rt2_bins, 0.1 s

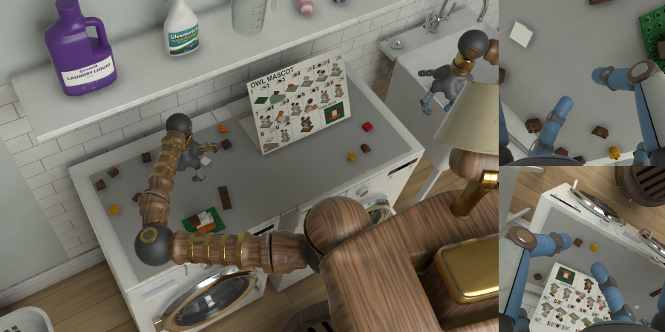R 531 -314 385, 0 -1 -100, 0 100 -1, 44, tips 0 -32 179, 146 0 158, 0 32 179, -146 0 158. L 647 500 103, 3 -6 -100, -83 -56 1, 44, tips 0 32 178, 143 0 160, 0 -32 179, -146 0 158. Base. Camera -371 622 1674, 53 -18 -83, -25 -97 5

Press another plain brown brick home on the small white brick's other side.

0 128 126 127 128 128 128 198 128 128 128 128 128 128 128 128 128 128 128 128 128 127 129 128 128 128 198 128 128 128 128 128 128 128 128 128 128 128 128 132 116 128
